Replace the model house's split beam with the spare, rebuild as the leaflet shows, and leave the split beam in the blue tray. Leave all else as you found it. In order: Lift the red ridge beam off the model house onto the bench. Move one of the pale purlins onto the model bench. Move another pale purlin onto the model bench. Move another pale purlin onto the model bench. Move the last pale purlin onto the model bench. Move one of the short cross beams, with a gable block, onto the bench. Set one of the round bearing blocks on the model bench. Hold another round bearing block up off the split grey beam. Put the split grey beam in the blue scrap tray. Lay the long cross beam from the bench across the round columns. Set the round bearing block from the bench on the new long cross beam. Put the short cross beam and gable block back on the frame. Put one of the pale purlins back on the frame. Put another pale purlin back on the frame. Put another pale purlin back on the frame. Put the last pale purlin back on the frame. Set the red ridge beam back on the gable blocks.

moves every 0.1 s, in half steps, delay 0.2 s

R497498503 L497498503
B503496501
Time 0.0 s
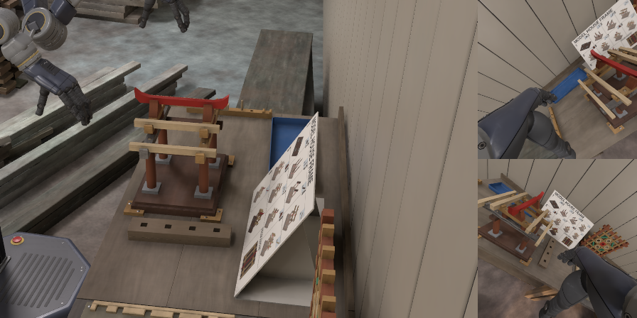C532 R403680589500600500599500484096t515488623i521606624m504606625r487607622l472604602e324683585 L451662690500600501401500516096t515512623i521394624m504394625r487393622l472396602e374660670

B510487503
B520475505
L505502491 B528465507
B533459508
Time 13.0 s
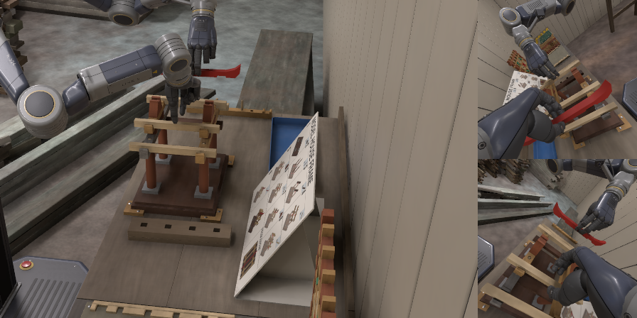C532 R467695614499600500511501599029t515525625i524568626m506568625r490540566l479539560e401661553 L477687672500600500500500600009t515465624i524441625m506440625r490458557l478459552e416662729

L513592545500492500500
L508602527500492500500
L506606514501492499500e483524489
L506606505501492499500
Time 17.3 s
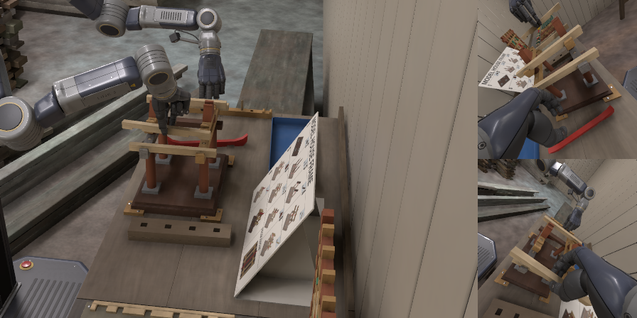C532 R461689587500600500523500597009t515535624i524559625m506559625r490542557l478542551e387662540 L480712682500600501494499600028t515474624i524432626m506432625r490460566l478461559e410669729

R478506399500514500500e459500476 L481418450499510501500
R478512399500514500500e464500480 L475438429499510501500
R478522402500514500500e465500485 L473458413500510500500
R477538409499514501500 L472476406500510500500
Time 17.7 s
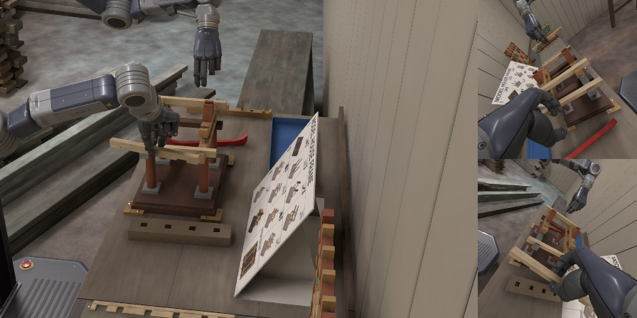C532 R455691562500600500535500594009t515535624i524559625m506559625r490542556l478542551e377663535 L476692672500600500503500600028t515474624i524432626m506432625r490460566l478461559e415665728

R476554419499514501500 L473488408500508500500
R480568433500514500500 L477500422499506501500
R482580448500514500500 L482512443499504501500e510500477
R483590463497514500500 L490530469499504499500
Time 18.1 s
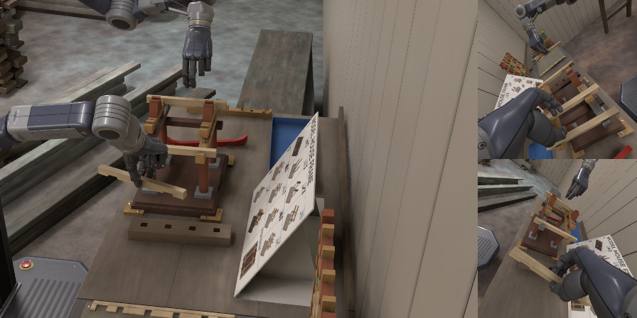C532 R451703543499600501545500589009t515535624i524559625m506559625r490542556l478542551e369666535 L471689652499600501509499600028t515474624i524432626m506432625r490460566l478461559e420664720

R485594472497514500500 L495540490
R486596479499514499500e489522517 L496538502
R488596481499512499500 L497526503
R488596481500510500500 L497512503
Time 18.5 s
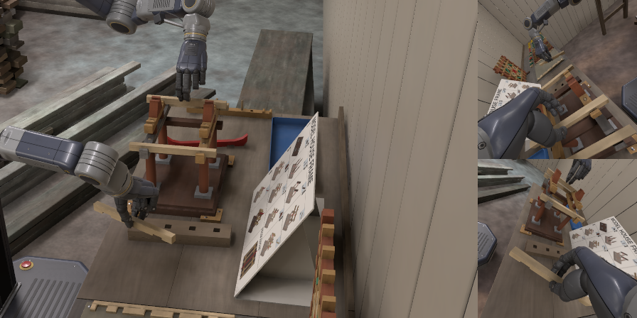C532 R448721537499600501553500585009t515535624i524559625m506559625r490542556l478542551e365672539 L470695647500600501511499599028t515474624i524432626m506432625r490460566l478461559e418666718

R489588485500510500500
R493574493499508499500 L499500501
R496560499499504499500
R499544501
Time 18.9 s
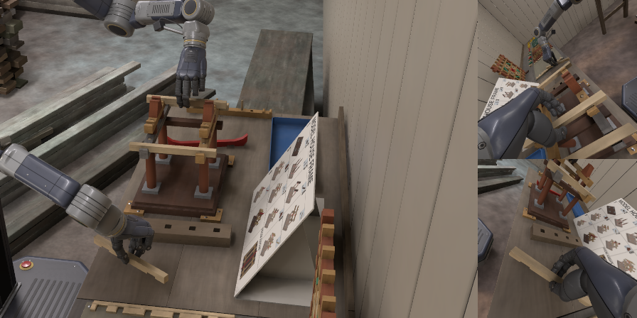C532 R446742533499600501560500580009t515535624i524559625m506559625r490542556l478542551e367675543 L469698647500600501511499599028t515474624i524432626m506432625r490460566l478461559e418667718

R499528501 L497498503
hold
R499500501
hold
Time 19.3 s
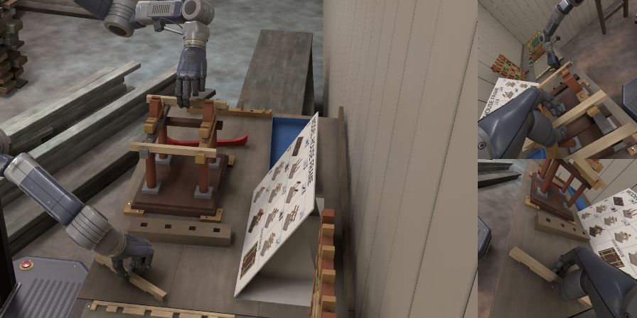C532 R446752532499600501560500580009t515535624i524559625m506559625r490542556l478542551e370675544 L470698647500600501511499599028t515474624i524432626m506432625r490460566l478461559e418667718

hold
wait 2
R499496504
hold
hold
